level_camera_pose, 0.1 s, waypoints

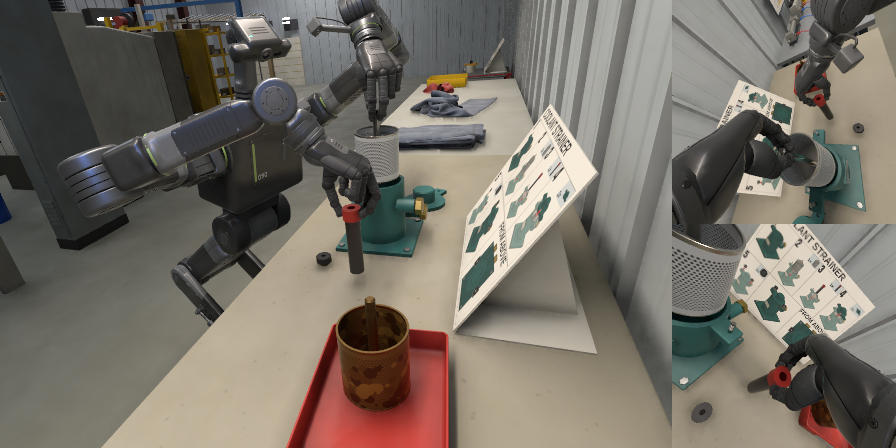R 0 283 642, 0 100 0, 99 0 -14, 25, tips 17 25 125, 24 65 126, 8 65 125, -10 43 56, -22 42 51. L 63 152 817, 0 100 0, -24 0 97, 3, tips 16 -38 124, 23 -53 125, 7 -58 125, -10 -43 56, -22 -42 51. Base. Camera 436, -4 43 90, 99 10 0
R500571411500600500599500486025t500500500i500500500m500500500r500500500l500500500 L516538454500600500476500597003t500500500i500500500m500500500r500500500l500500500 B500500500

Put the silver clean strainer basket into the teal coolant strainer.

R500570411500600500599500487010t503532488i496480493m499487495r500499500l501499501 L515541454500600500476500597000t500485495i499505498m499510496r500501500 B500501500
